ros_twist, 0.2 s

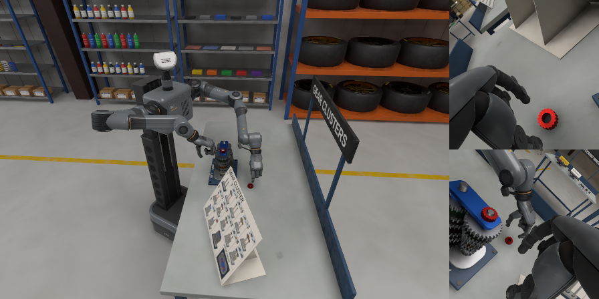R 472 -221 1110, 2 3 -100, 77 64 4, 31, tips 17 14 123, 26 79 125, 6 43 74, -13 40 66. L 672 -54 917, 0 -2 -100, -59 81 -2, 33, tips 16 -12 124, 27 -80 125, 6 -44 75, -13 -40 67. Base. Camera 1070 -1065 1881, -41 70 -58, 86 50 0

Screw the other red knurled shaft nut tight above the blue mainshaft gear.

right_twist: {linear: {x: 0.000, y: 0.000, z: 0.000}, angular: {x: 0.00, y: 0.00, z: 0.00}}
right_gripper: {position: 0.030}
right_thumb: {thumb_x: 0.000, thumb_y: 0.000, thumb_z: 0.000}
right_index: {index_x: 0.000, index_y: 0.000, index_z: 0.000}
right_middle: {middle_x: 0.000, middle_y: 0.000, middle_z: 0.000}
right_ring: {ring_x: 0.000, ring_y: 0.000, ring_z: 0.000}
left_twist: {linear: {x: 0.002, y: -0.042, z: -0.084}, angular: {x: 0.00, y: 0.00, z: 0.00}}
left_gripper: {position: 0.033}
left_thumb: {thumb_x: 0.000, thumb_y: 0.000, thumb_z: 0.000}
left_index: {index_x: 0.000, index_y: 0.000, index_z: 0.000}
left_middle: {middle_x: 0.000, middle_y: 0.000, middle_z: 0.000}
left_ring: {ring_x: 0.000, ring_y: 0.000, ring_z: 0.000}
cmd_vel: {linear: {x: 0.000, y: 0.000}, angular: {z: 0.00}}
